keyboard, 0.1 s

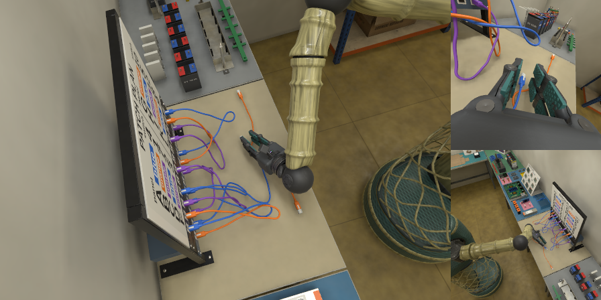R -19 873 485, -57 34 75, 80 0 60, 25. Base. Camera 1757, -10 88 46, 99 12 0

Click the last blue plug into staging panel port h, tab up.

> a1 f3 w4 k2 j2
